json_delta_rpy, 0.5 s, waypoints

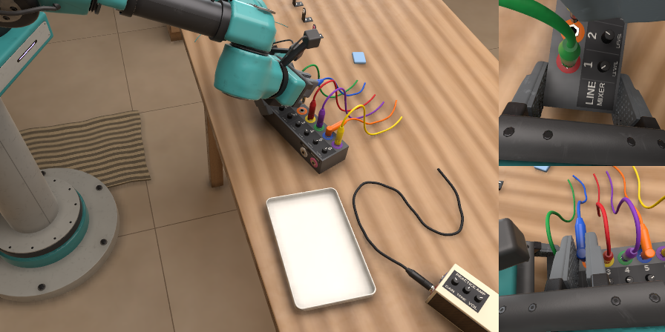R 865 57 120, 52 65 -56, 78 -63 -1, 12. L 815 80 37, 52 -43 -74, -64 -77 0, 70. Camera 928 -645 749, -14 60 -79, 96 27 3

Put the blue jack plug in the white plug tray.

{"right": {"position": {"x": 1.4, "y": -1.7, "z": 14.0}, "rotation": {"roll": 0.6, "pitch": 0.7, "yaw": -1.5}, "grip": 0.00}, "left": {"position": {"x": 0.8, "y": 0.2, "z": -9.8}, "rotation": {"roll": 0.1, "pitch": 0.0, "yaw": 0.2}, "grip": 0.59}}
